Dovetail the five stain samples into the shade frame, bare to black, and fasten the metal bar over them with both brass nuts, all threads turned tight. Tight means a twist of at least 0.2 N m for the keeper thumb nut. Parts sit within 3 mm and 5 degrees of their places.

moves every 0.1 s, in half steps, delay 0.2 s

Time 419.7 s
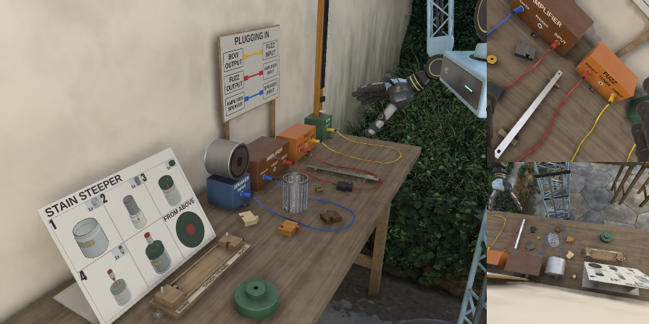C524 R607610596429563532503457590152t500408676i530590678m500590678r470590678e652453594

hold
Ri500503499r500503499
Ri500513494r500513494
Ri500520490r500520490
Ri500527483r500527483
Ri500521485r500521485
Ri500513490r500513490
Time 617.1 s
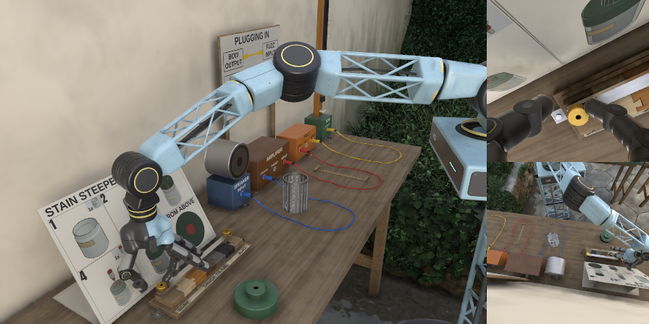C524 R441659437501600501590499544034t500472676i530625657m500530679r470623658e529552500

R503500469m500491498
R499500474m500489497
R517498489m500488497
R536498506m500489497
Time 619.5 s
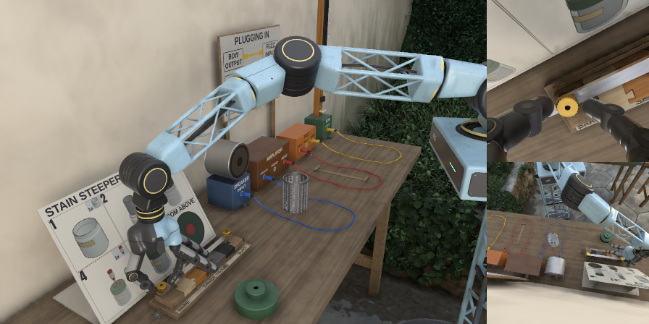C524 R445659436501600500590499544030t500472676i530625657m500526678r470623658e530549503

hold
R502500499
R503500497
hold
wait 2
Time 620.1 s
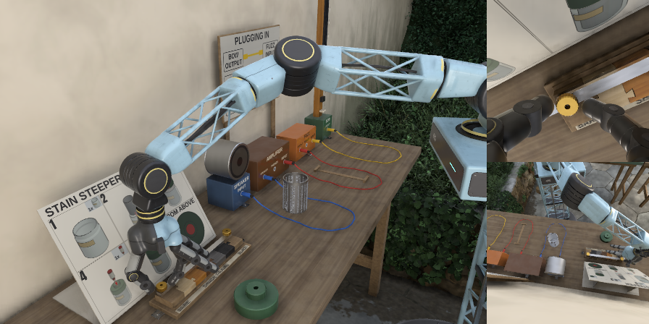C524 R445660435500600500590499545030t500472676i530625657m500526678r470623658e530549503

R501500502499508498500t500498500m500501500
R501498502499518498500
R500498500500526500500t500499500m500501500
R500498500500528500500m500501500
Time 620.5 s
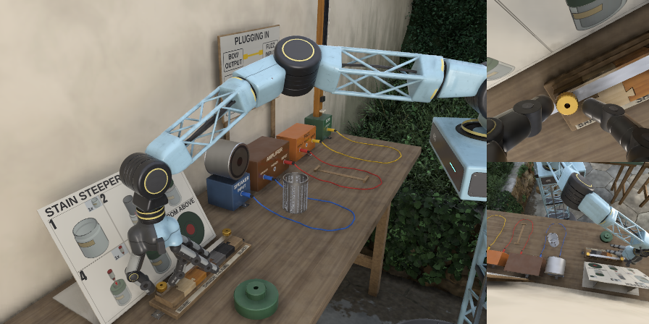C524 R445660435501600500590499543031t500472676i530625657m500526678r470623658e530549503

R500502500502524499500
R498504501502516499500
R500504500502508499500
R501502502
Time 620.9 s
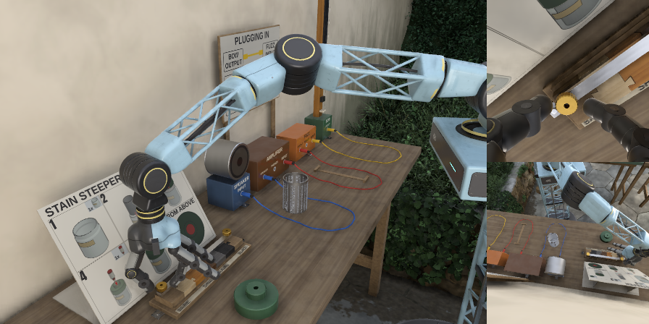C524 R445660435501600500597499525033t500471676i530625657m500527678r470623658e530548502

hold
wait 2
R502500499t500504500m500497500r500501499
R500502497t500505500m500495500
Rt500505500
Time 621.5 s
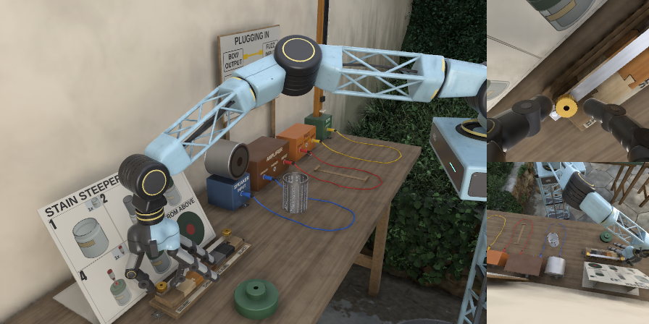C524 R445660436502600501598498521033t500471676i530625657m500527678r470623658e529548501

Rt500505500m500495500r500502498
Rt500501500m500495500
Rt500499500m500495500
Rt500506498i500499501m500492497r500502498
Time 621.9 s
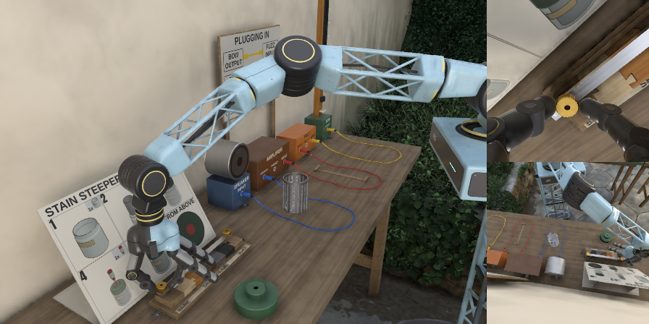C524 R445661435502600501598498521023t500475676i530625657m500522678r470622659e529548500

Rt500519493i500495505m500476489r500499501
Rt500529487i500493506m500462479r500496504
Rt500531485i500492507m500458475r500493506
Ri500491507m500457475r500492506
Ri500493505r500492506
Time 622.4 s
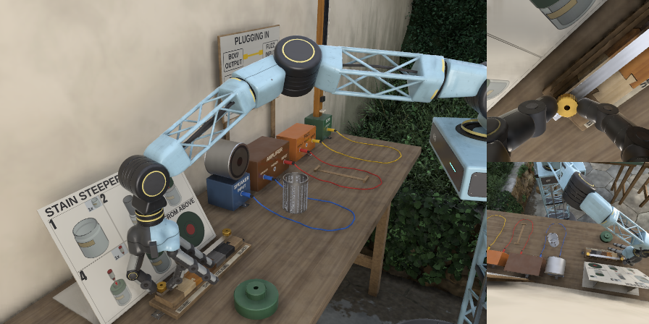C524 R445661435502600501598498521018t500477675i530618663m500519677r470619662e529548500

R501498502500504500500i500494504r500493505
R501498502500510500500i500496503r500494504
R501498502498518501500i500495503e499502508
R501498502498528501500
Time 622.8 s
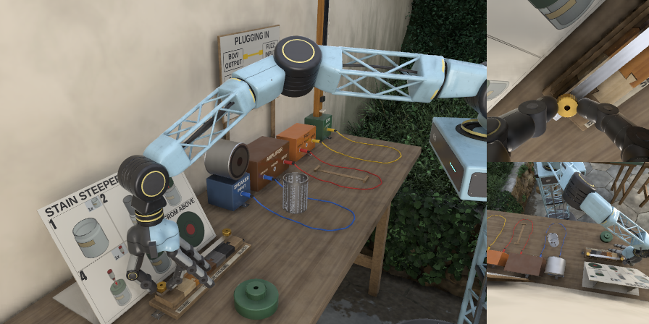C524 R445661435502600501598498519018t500478675i530609669m500519677r470610669e529549500

R501498502500532500500i500499501r500497502
R501498502500526500500i500498501r500497502
R501498502500520500500
R501498502500518500500i500499500
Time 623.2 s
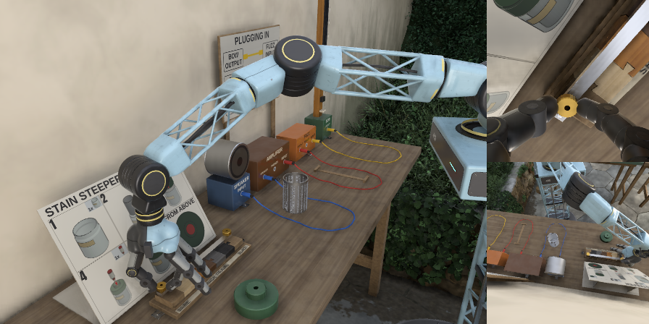C524 R445661435502600500600498500018t500478675i530606671m500519677r470606672e529548501

R503498500500518500500i500498501r500500499
R500500500500496500500i500497502
Ri500496502r500499500
Ri500498501r500495503
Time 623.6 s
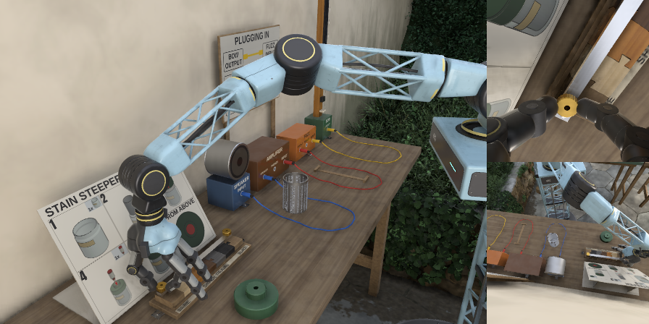C524 R445661435502600500599498489018t500478675i530603673m500519677r470603673e529547500

Rr500493503
Ri500498500r500495502
R501498502500502500500
R501498502500508500500i500497501r500497501
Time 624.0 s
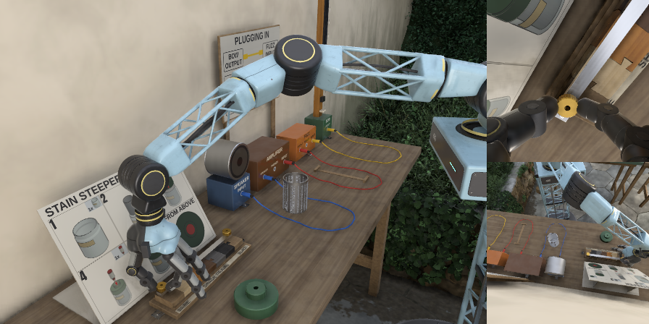C524 R445661435502600500600498494018t500478675i530600674m500519677r470598675e529548500

R501498502501516502500i500496502
R503498500501520502500
R503498500500520500500
R501498502500520500500
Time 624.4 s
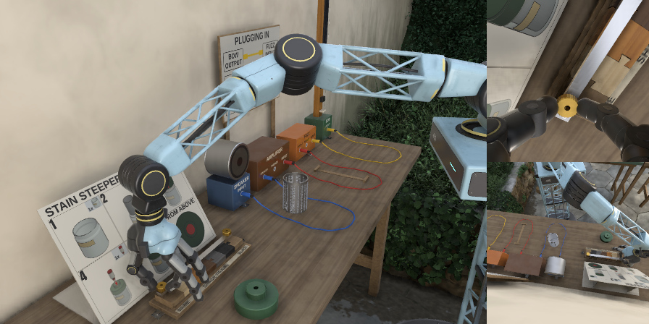C524 R445661435502600500599498488018t500478675i530597675m500519677r470595676e529547500

R503498500500518500500
R503498500500514500500
R503498500498510501500
R503498500498508501500
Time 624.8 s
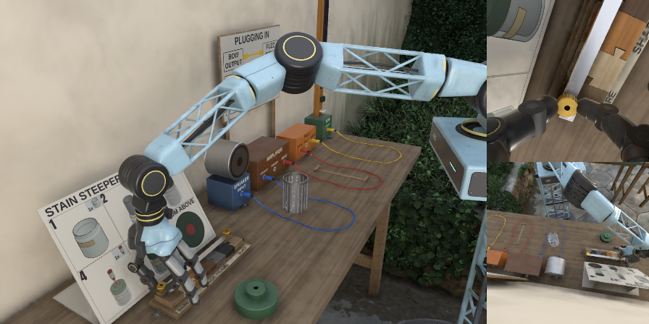C524 R445661435502600500597498474018t500478675i530594677m500519677r470594676e529546499

R501498502500508500500
R503498500500508500500
R503498500500508500500
R503498500500508500500
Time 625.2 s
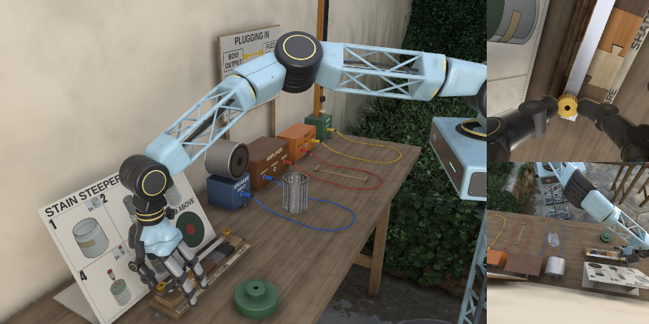C524 R445661435502600499595498469018t500478675i530594677m500519677r470594676e530546499

R503498500500508500500
R503498500500508500500
R504498502500508500500
R504498502500508500500
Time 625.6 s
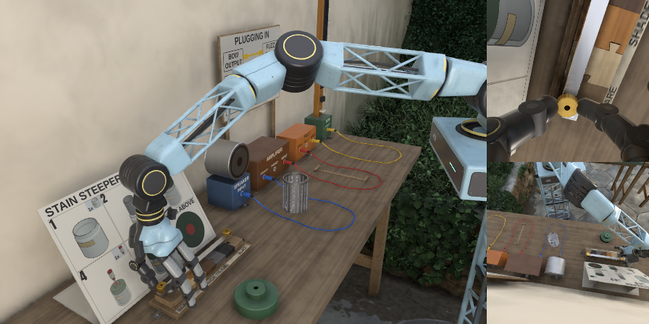C524 R445661435502600499594498465018t500478675i530594677m500519677r470594676e530545499

R503498500500508500500
R503498500500508500500
R504498502500508500500
R504498502500508500500e499502506
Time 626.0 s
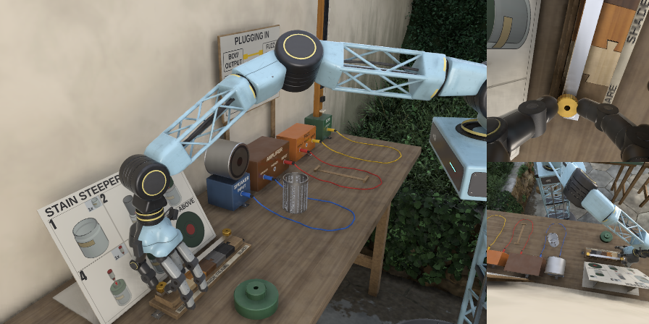C524 R445661435502600499592498460018t500478675i530594677m500519677r470594676e530545499

R504498502500508500500
R504498502500508500500
R501498502500498500500
hold
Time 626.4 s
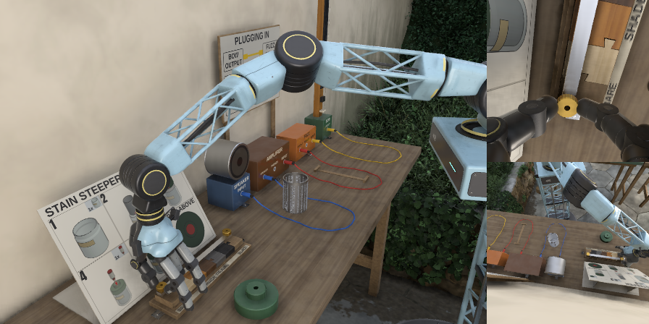C524 R445661435501600499590498456018t500477675i530594677m500519677r470594676e530545500

hold
hold
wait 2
R503498500500506500500
R503498500500508500500
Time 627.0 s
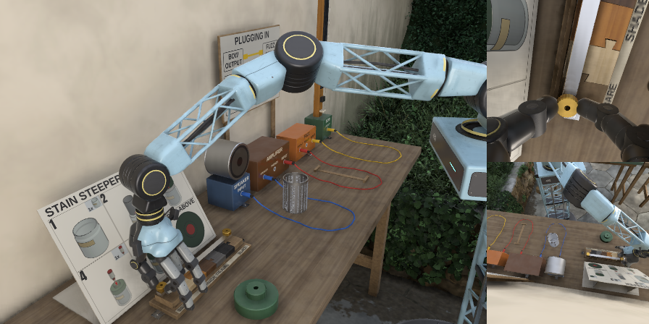C524 R445661435502600499591498458018t500478675i530594677m500519677r470594676e530546499

R501498502500508500500
R501498502500508500500
hold
hold
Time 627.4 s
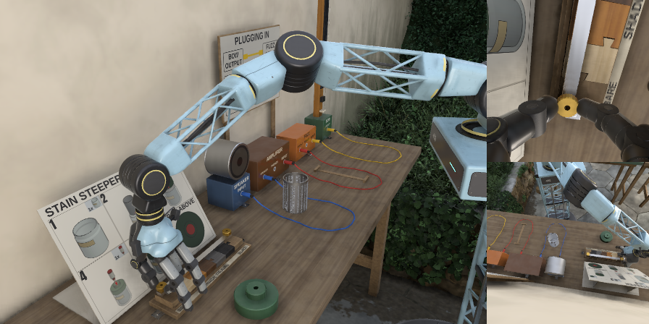C524 R445661435502600499589498455018t500478675i530594677m500519677r470594676e530546499

Rt500526489m500462480
R501496502t500511496m500483493
R501494502t500499500m500499500
R501494502m500501500
R501490502
R501484502t500500499m500500499
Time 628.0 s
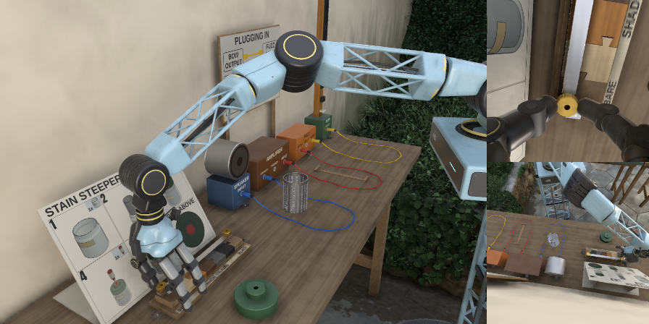C524 R445661435502600499589498454021t500476676i530594677m500520678r470594676e530545499

R507472502498504501500t500499499m500501499
R515456506495508504500t500494500i500507497m500507500r500507497
R525434508491514511500t500490501i500517491m500510501r500516491
R533416511486520517500t500488501i500517490m500512501r500517491e537402576
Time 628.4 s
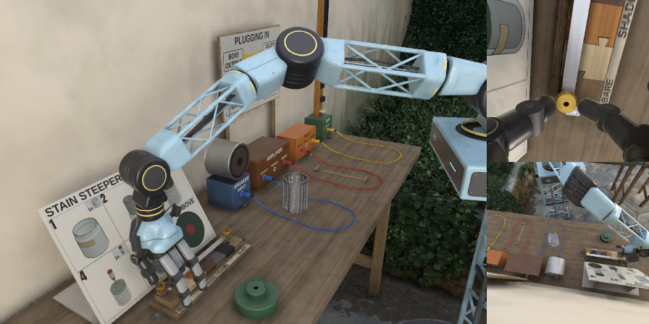C524 R446657435501600499588498452023t500475675i530594677m500521677r470594676e530542500

R539410512484524524500t500487500i500516489m500512500r500516490e548394582
R539414512484524531500t500487500i500514489m500512500r500513490e555402584
R542418509487522534500t500488500i500512491m500512500r500511491e557410575
R549426509492520528500t500489500m500511500r500508494e557408543
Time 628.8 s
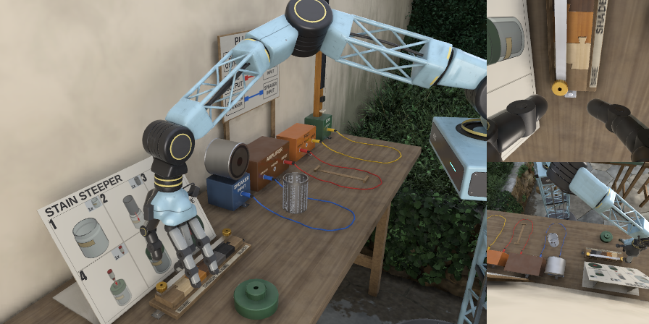C524 R452641437487599491580505440047t500463676i530612667m500534678r470613667e538523514

R553438510498516520500t500493500i500503497e555404506
R543454508501512510500e544418484
R530470508503506503500i500501499e531444484
R515484506502502499500i500505496
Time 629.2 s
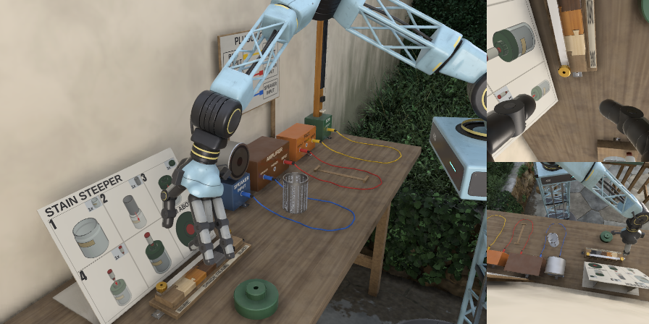C524 R461625439465593489568517429073t500451676i530624657m500547678r470625657e550502522

Ri500505496
Ri500502498r500500499
hold
Ri500501499r500502498
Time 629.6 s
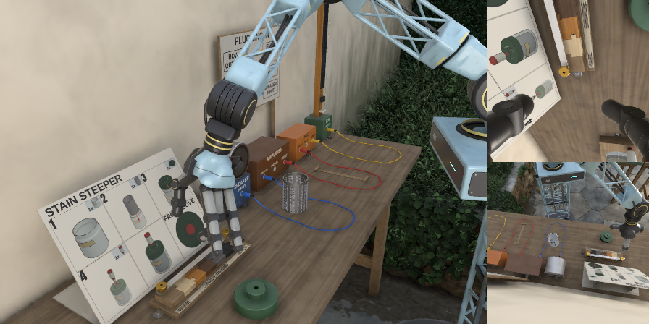C524 R465621440463593491566519427075t500449676i530625657m500548678r470624657e554495520

hold
Ri500503497
hold
hold
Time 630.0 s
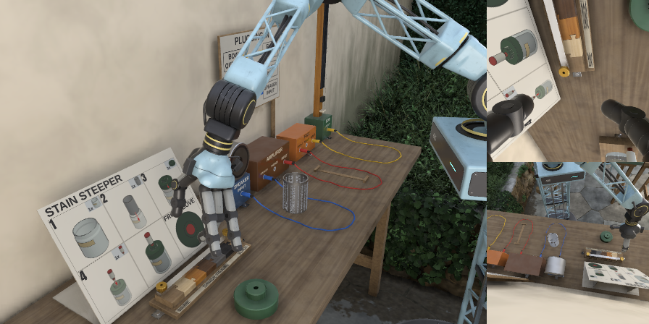C524 R465621440464593491566519427075t500449676i530623659m500548678r470622660e554495520

hold
hold
Ri500504496
hold
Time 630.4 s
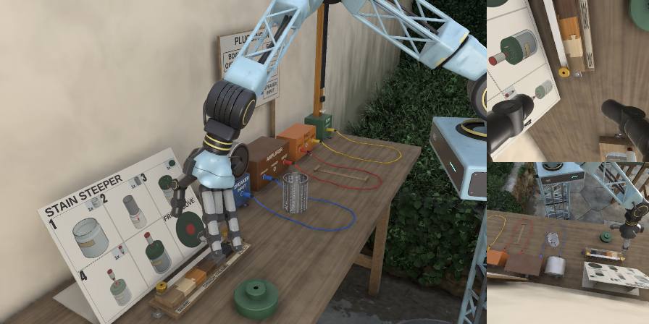C524 R465621440464593491566519427075t500449676i530622659m500548678r470623658e554495520

hold
hold
hold
hold
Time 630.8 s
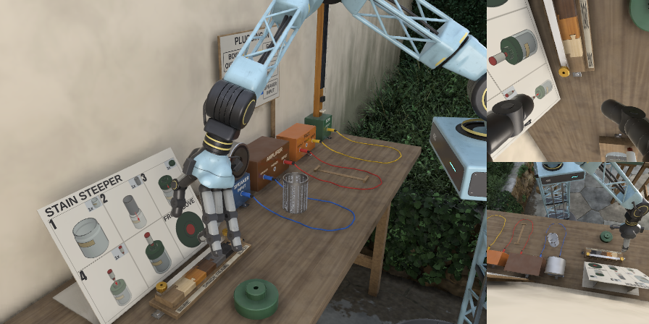C524 R465621440464593491566519427075t500449676i530622659m500548678r470623658e554495520

done
